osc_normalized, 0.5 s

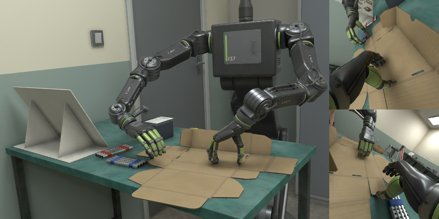R 615 -169 39, 5 48 -88, 44 78 45, 63, tips 13 6 124, 21 84 125, 4 84 125, -12 85 122, -28 87 109. L 552 61 18, 0 2 -100, -6 100 2, 59, tips 15 -9 125, 21 -85 125, 5 -81 125, -12 -85 121, -27 -84 111. Base. Camera 1549 375 399, -86 -46 -19, -46 88 -6

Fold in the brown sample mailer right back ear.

[-0.001, 0.125, 0.266, 0.184, -0.009, -0.001, -0.11, 0.014, 0.012, -0.002, 0.000, 0.000, 0.000, 0.000, 0.000, 0.000, 0.000, 0.000, 0.000, 0.000, 0.000, 0.000, 0.000, 0.000, 0.000, 0.000, 0.000, 0.000, -0.21, 0.000, 0.000, 0.000, 0.000, 0.008, 0.004, -0.010, -0.022, 0.003, 0.000, 0.000, 0.000, 0.000, 0.000, 0.000, 0.000, 0.000, 0.000]
